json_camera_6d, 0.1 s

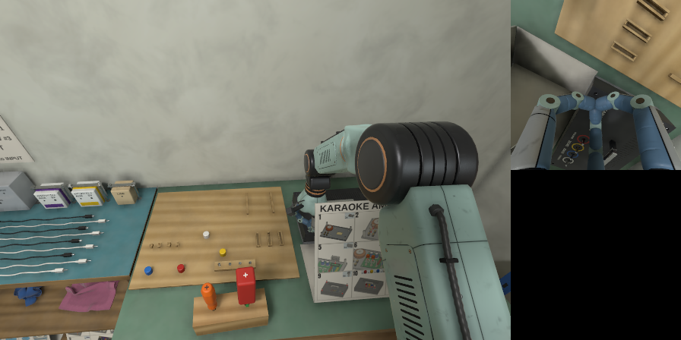R 174 180 809, 1 80 60, -6 -60 80, 0, tips 0 -8 132, 6 4 131, -7 4 133. Base. Camera 762, 0 -75 -66
{"arm": {"position": [0.174, 0.180, 0.809], "rotation": [-0.998, 0.039, -0.041, -0.056, -0.602, 0.797], "gripper": 0.000, "thumb": [0.000, -0.008, 0.132], "index": [0.006, 0.004, 0.131], "middle": [-0.007, 0.004, 0.133]}, "base": [0.000, 0.000, 0.000]}

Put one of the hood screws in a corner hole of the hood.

{"arm": {"position": [0.168, 0.175, 0.806], "rotation": [-0.998, 0.040, -0.040, -0.056, -0.601, 0.797], "gripper": 0.000, "thumb": [0.000, -0.007, 0.131], "index": [0.005, 0.003, 0.131], "middle": [-0.004, 0.002, 0.131]}, "base": [0.000, 0.000, 0.000]}
